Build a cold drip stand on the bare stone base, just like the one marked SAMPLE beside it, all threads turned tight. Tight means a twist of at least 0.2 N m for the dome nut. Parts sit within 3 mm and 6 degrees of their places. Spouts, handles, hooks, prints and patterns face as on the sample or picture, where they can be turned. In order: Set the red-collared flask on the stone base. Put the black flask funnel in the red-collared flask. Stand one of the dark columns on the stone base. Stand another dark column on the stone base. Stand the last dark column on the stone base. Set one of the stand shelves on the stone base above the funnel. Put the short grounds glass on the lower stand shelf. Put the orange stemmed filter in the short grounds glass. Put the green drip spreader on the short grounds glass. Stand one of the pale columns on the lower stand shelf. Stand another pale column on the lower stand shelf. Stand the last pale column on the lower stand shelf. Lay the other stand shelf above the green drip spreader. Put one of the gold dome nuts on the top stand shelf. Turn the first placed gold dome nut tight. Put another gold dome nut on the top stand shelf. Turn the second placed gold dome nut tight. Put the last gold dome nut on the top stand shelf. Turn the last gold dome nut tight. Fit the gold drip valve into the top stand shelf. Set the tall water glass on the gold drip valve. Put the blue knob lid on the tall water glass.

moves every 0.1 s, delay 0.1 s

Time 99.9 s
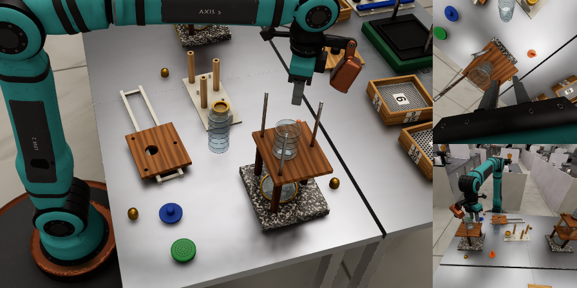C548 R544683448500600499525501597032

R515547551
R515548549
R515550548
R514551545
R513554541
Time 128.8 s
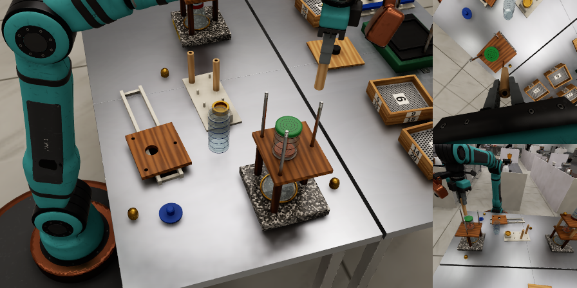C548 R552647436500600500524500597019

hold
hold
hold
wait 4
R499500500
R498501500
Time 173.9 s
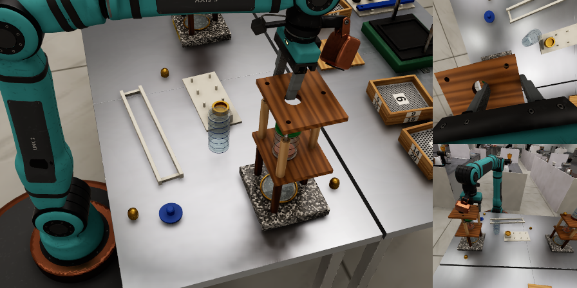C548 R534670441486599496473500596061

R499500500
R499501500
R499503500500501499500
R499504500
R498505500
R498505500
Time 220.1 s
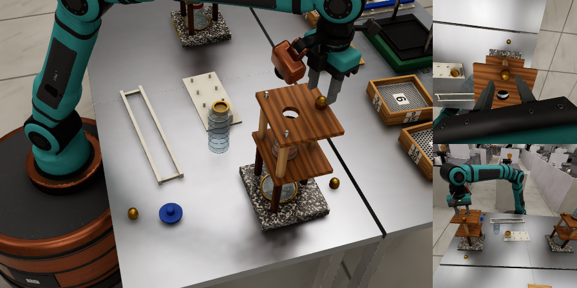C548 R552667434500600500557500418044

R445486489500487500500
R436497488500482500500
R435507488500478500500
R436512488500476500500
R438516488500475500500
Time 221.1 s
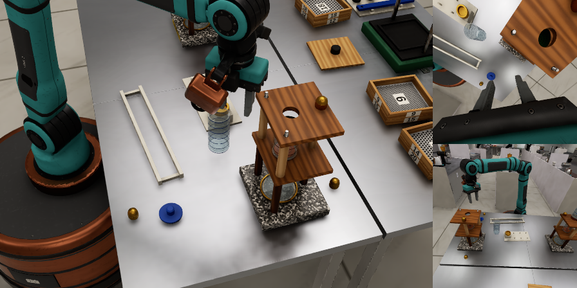C548 R508671425500600501591500459044

R439519488499475500500
R439519489500475500500
R440520489500475501500
R441522489499475501500
R443526489499475501500
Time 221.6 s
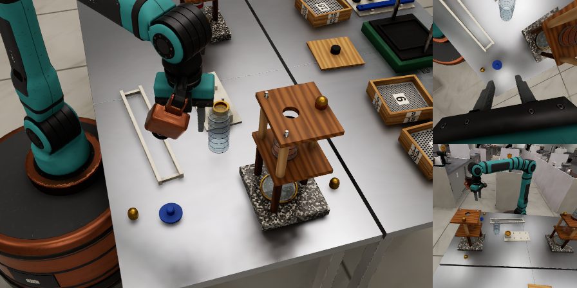C548 R481681420500600501600500498044

R445530489499476500500
R448536490500476500500
R451541491500475500500
R456545492500475500500
R461549493500475500500
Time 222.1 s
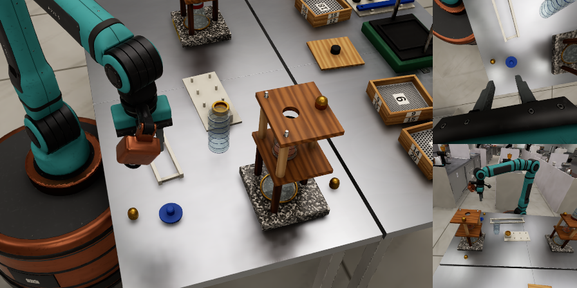C548 R459695416500600500595500532044

R468553494499475500500
R473557495499476500500
R479561497499477500500
R485563498500480500500
R490559499500485500500
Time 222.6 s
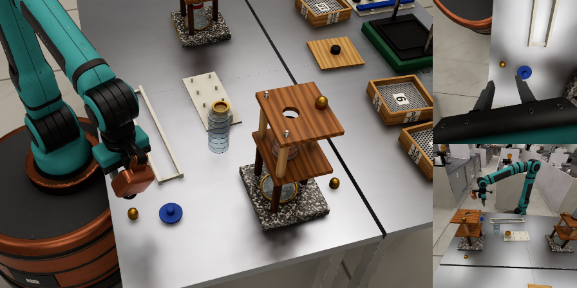C548 R448718414500600500578500563044

R494551499500490500500
R497538500
R498526500
R499513501
hold
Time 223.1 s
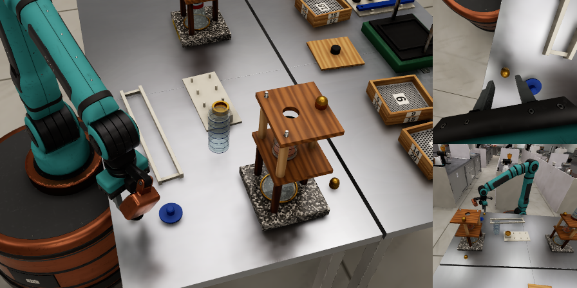C548 R446737413500600500570500571044

R499500500
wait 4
R499504500500499500500
R500510500
R500519500
R500525501
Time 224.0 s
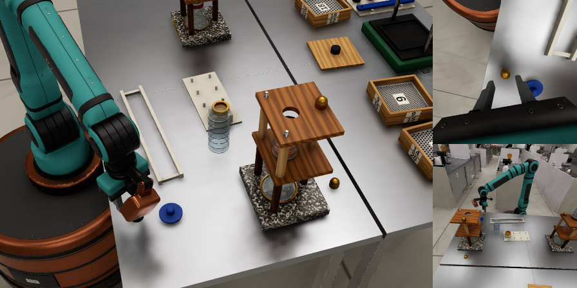C548 R446739413500600500570500572044

R499526501
R499524501
R499517500
R499513500
hold
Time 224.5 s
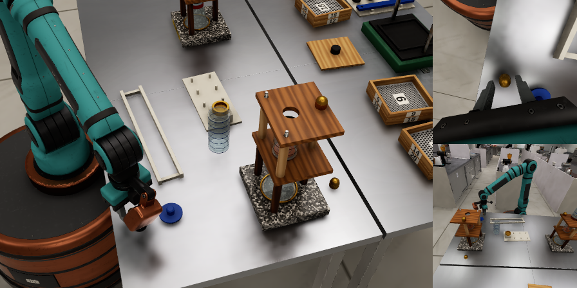C548 R446749414500600500570500572044

hold
hold
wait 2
R499499500499500500469
hold
hold
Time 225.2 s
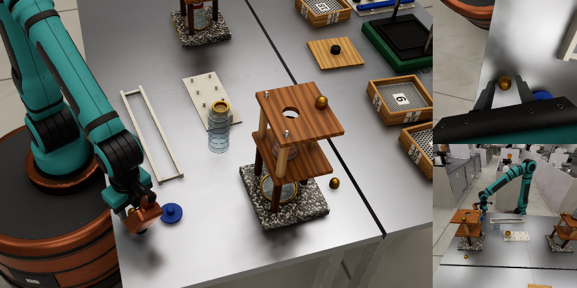C548 R447750413500600500570500572036

hold
R499495500
R499488500
R499474500500499499500
R499458501500496499500
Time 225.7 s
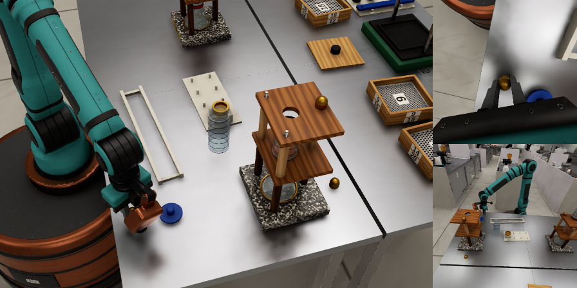C548 R447749413500600499570501572024

R503444502500492500500
R510435505500486500500
R520435508501481500500
R530439511501477500500
R539445515501476500500
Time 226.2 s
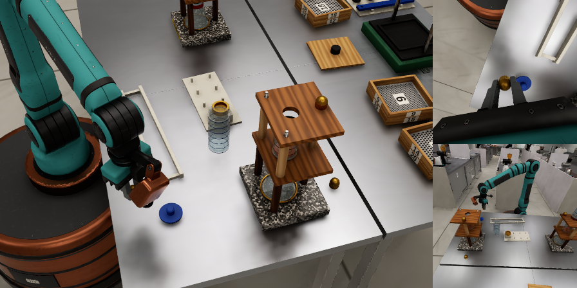C548 R451726415500600499557500582024

R546451517500475500500
R550455519500475500500
R552456520500475500500
R552457520501475500500
R552456520501475499500
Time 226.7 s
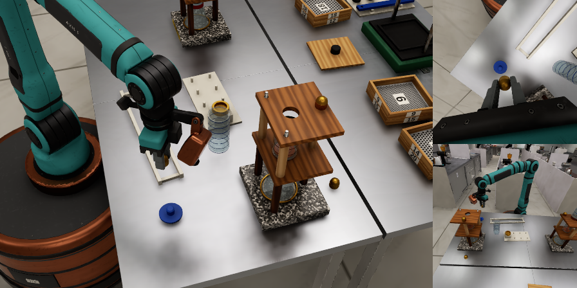C548 R470707422499600499525501597024

R552457520501475499500
R552457520500475499500
R552457520500476500500
R553457520500476500500
R552456520501475500500
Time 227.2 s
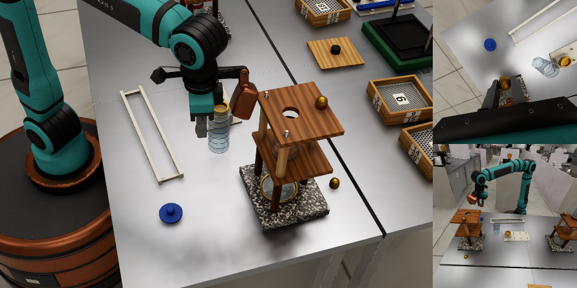C548 R492689430500600499489501599024

R552457520501475499500
R551457519501476499500
R551458519500479499500
R548464518500483500500
R542473516500488500500
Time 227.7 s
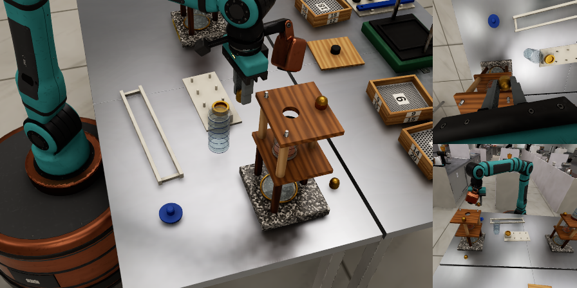C548 R514672438500600499457501590024

R532486513500493500500
R520498509
R510504505
hold
hold
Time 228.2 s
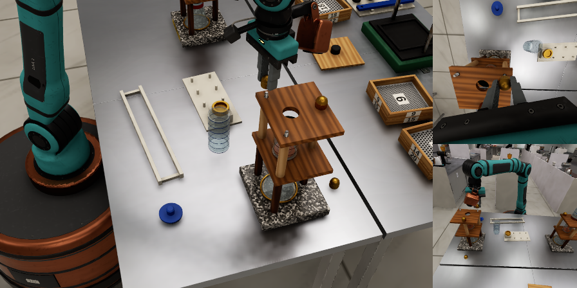C548 R525669442500600499449500586024

hold
R499499500
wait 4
R498499500
R498501500
R498504500
R498505500
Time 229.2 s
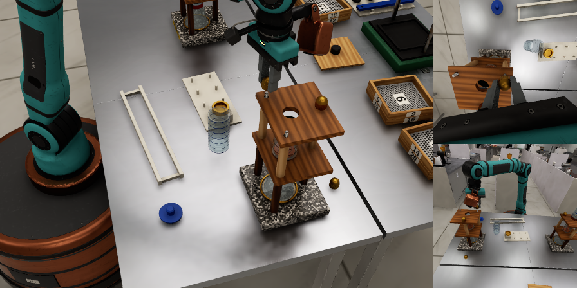C548 R525669442500600499449500586024

R498506500
R498506500
R499506500
R499505500
R499505500
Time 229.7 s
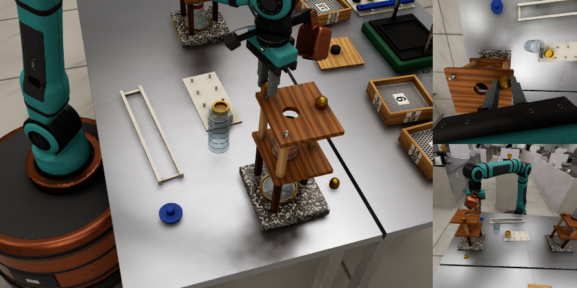C548 R525673442500600499449500586024

R498505501
R498506501
R498506501
R499504500
R499501500501499500500
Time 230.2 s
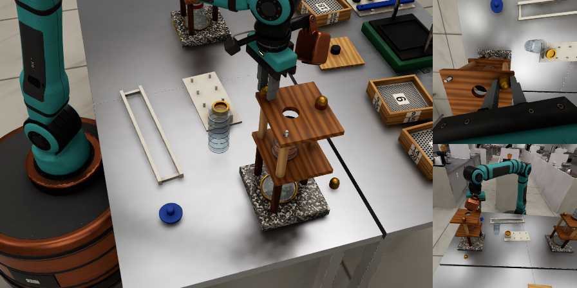C548 R525675442500600499449501586024

R499498500500500500500
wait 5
R498499501
R498499501500503500500
R498499501500521500500
R498499501500542500500
R498499501500559500500
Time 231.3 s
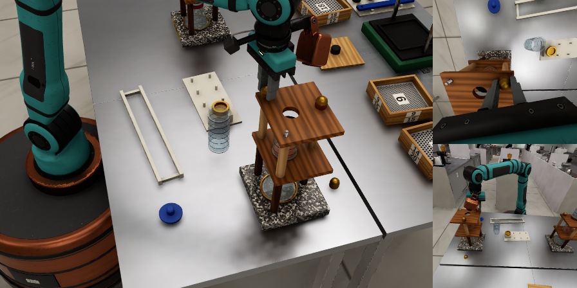C548 R525675442500600499459500591024

R498499501500566499500
R498499501500568499500
R498499501500568499500
R498499501500569500500
R498499501500569500500
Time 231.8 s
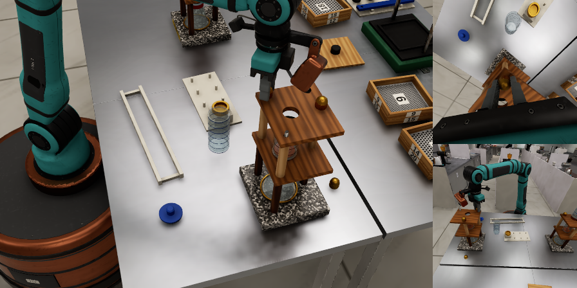C548 R525675442500600499539500592024

R498499501501569500500
R498499501501569500500
R498499502500569500500
R498499502500569500500
R498499502500568499500
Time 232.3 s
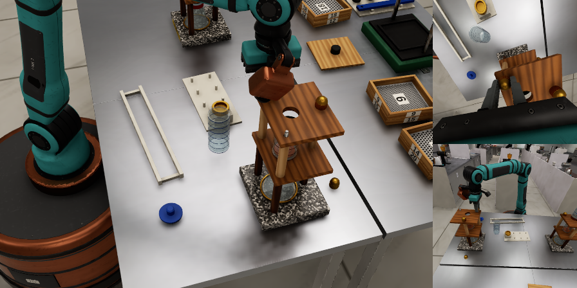C548 R525675441500600499600500510024

R498499502500568499500
R499499502500569499500
R499499502501569499500
R499499502501569499500
R499499501501569499500
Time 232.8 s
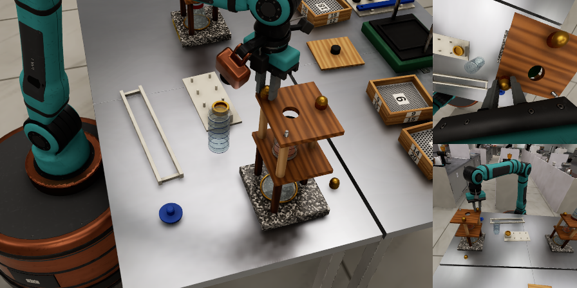C548 R525676442500600499571500430024

R499499501500569500500
R499499501500565500500
R499499501500547500500
R499499501500526499510
R499499501500510499509
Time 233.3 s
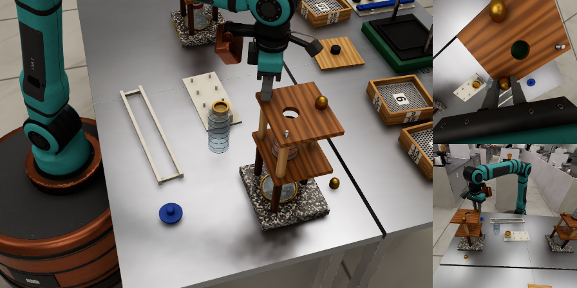C548 R525676442500600500485500401024

hold
hold
R499499500500496500500
R499499500500477500500
R499499500500454500500
